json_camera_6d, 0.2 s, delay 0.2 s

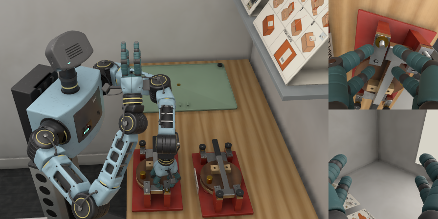R -100 -179 1187, -3 -100 4, 2 -4 -100, 99, tips 19 -58 131, 19 58 131, -19 58 131, -19 -58 131. L 3 274 1496, -2 71 70, -95 19 -23, 25, tips 18 20 131, 19 -21 131, -19 -20 131, -19 21 131. Base. Camera 1282, 0 -78 -63
{"right": {"position": [-0.100, -0.179, 1.187], "rotation": [-0.999, 0.032, -0.025, 0.024, -0.039, -0.999], "gripper": 0.099, "thumb": [0.019, -0.058, 0.131], "index": [0.019, 0.058, 0.131], "middle": [-0.019, 0.058, 0.131], "ring": [-0.019, -0.058, 0.131]}, "left": {"position": [0.003, 0.274, 1.496], "rotation": [0.297, 0.675, -0.675, -0.955, 0.194, -0.226], "gripper": 0.025, "thumb": [0.018, 0.020, 0.131], "index": [0.019, -0.021, 0.131], "middle": [-0.019, -0.020, 0.131], "ring": [-0.019, 0.021, 0.131]}, "base": [0.000, 0.000, 0.000]}

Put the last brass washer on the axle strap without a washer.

{"right": {"position": [-0.100, -0.179, 1.187], "rotation": [-0.999, 0.032, -0.025, 0.023, -0.040, -0.999], "gripper": 0.100, "thumb": [0.019, -0.058, 0.131], "index": [0.019, 0.058, 0.131], "middle": [-0.019, 0.057, 0.131], "ring": [-0.019, -0.058, 0.131]}, "left": {"position": [0.009, 0.217, 1.545], "rotation": [0.464, 0.622, -0.631, -0.885, 0.302, -0.354], "gripper": 0.025, "thumb": [0.018, 0.021, 0.131], "index": [0.019, -0.021, 0.131], "middle": [-0.019, -0.020, 0.131], "ring": [-0.019, 0.021, 0.131]}, "base": [0.000, 0.000, 0.000]}
